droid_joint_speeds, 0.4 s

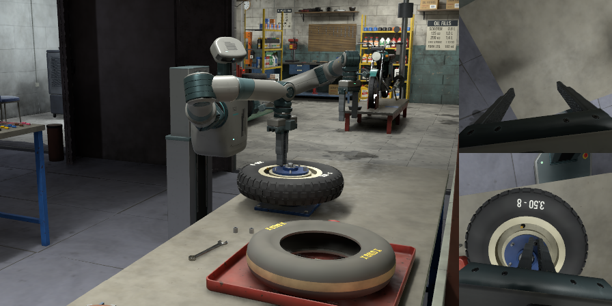R joints 133 63 -122 129 -71 84 76, 440 -331 916, 0 0 -100, 28 96 0, 12. L joints 113 46 -89 104 -69 103 -134, 553 258 1014, 0 -1 -100, -24 -97 1, 114. Torso joints 544. Base. Camera 1076 -2225 1354, -40 89 -20, 91 41 0

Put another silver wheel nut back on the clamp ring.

[0.15, -0.04, -0.20, -0.01, 0.04, -0.10, 2.02, 1.00, 0.00, 0.00, 0.00, 0.00, 0.00, 0.00, 0.00, 0.11, 0.002, 0.000, 0.000, 0.000]
